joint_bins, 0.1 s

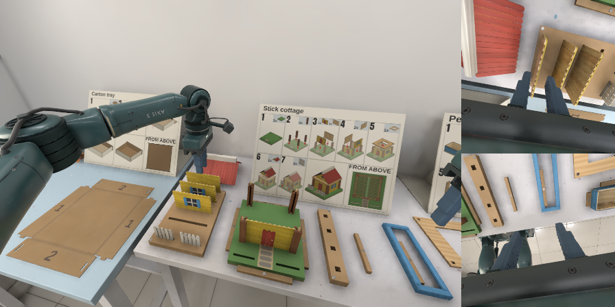R joints 137 62 -125 110 -68 91 39, 405 -312 200, 0 0 -100, 4 -100 0, 55. L joints 94 33 -90 72 -88 93 -52, 565 211 114, 0 0 -100, -100 2 0, 24. Torso joints 292. Base. Camera 117 19 461, 83 18 -53, 22 -98 0

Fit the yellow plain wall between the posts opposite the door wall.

128 128 128 128 128 128 128 126 127 128 128 128 127 127 128 55 128 128 128 128
